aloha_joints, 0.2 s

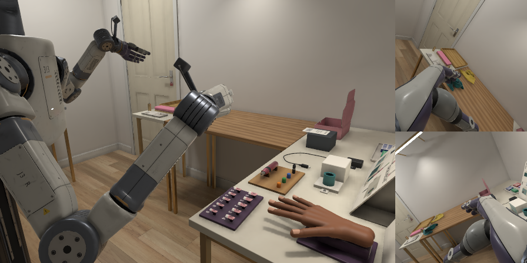R joints 25 23 -3 112 -94 61 -149, 532 -93 341, -11 96 -26, 95 18 27, 96, tips 15 -12 123, 21 106 124, 4 106 125, -13 107 122, -28 104 102. L joints -19 67 59 137 32 -96 129, 419 544 463, 94 9 -34, 12 -99 6, 96, tips 15 12 123, 21 -106 124, 4 -106 125, -13 -107 122, -28 -104 102. Torso joints 700. Base. Camera 340 -791 467, 23 93 -29, 97 -25 -2
[-0.327, 1.173, 1.023, 2.389, 0.561, -1.671, 2.246, 1.00, 0.015, 0.012, 0.123, 0.021, -0.106, 0.124, 0.004, -0.106, 0.125, -0.013, -0.107, 0.122, -0.028, -0.104, 0.102, 0.433, 0.406, -0.057, 1.953, -1.642, 1.070, -2.592, 1.00, 0.015, -0.012, 0.123, 0.021, 0.106, 0.124, 0.004, 0.106, 0.125, -0.013, 0.107, 0.122, -0.028, 0.104, 0.102, 0.700, 0.000, 0.000, 0.000]

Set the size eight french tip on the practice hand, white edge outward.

[-0.328, 1.176, 1.021, 2.389, 0.560, -1.673, 2.250, 1.00, 0.015, 0.012, 0.123, 0.021, -0.106, 0.124, 0.004, -0.106, 0.125, -0.013, -0.107, 0.122, -0.028, -0.104, 0.102, 0.432, 0.407, -0.056, 1.954, -1.642, 1.069, -2.592, 1.00, 0.015, -0.012, 0.123, 0.021, 0.106, 0.124, 0.004, 0.106, 0.125, -0.013, 0.107, 0.122, -0.028, 0.104, 0.102, 0.700, 0.001, -0.001, 0.026]
